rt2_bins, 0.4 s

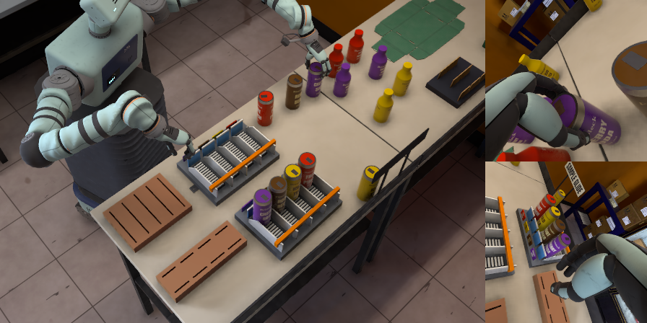R 551 -259 303, 0 0 -100, 93 36 0, 17, tips 10 25 104, 18 54 106, 3 55 105. L 670 366 115, 0 0 -100, -99 13 0, 48, tips 13 -8 105, 20 -70 105, 5 -68 106. Base. Camera 1129 -915 1511, -29 49 -82, 86 51 0

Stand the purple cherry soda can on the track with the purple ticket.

0 128 128 128 128 128 128 202 128 128 128 128 128 128 128 128 128 128 128 128 128 128 128 154 128 126 128 127 129 128 128 129 127 128 128 128
